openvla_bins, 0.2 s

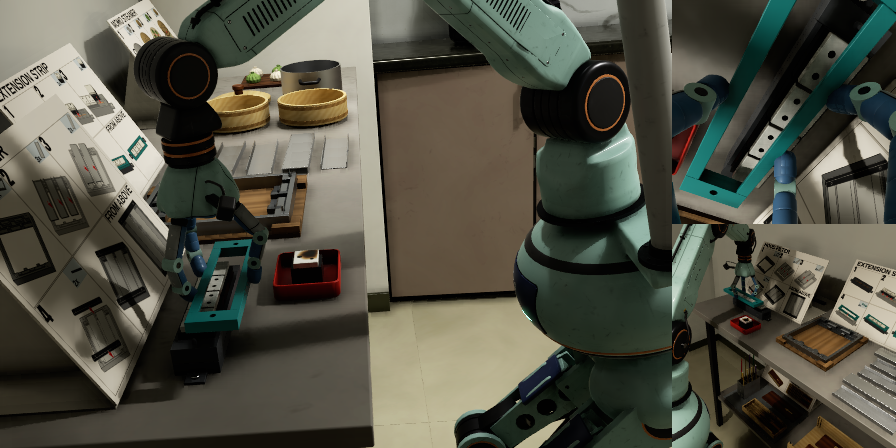R -150 64 1012, 11 92 38, -99 10 4, 68, tips 0 -49 147, 33 21 146, -33 20 146. Base. Camera 510, -9 -92 -38

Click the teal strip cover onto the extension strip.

113 129 141 128 128 127 95 128 128 128 129 127 128 128 128 129 128 128 128
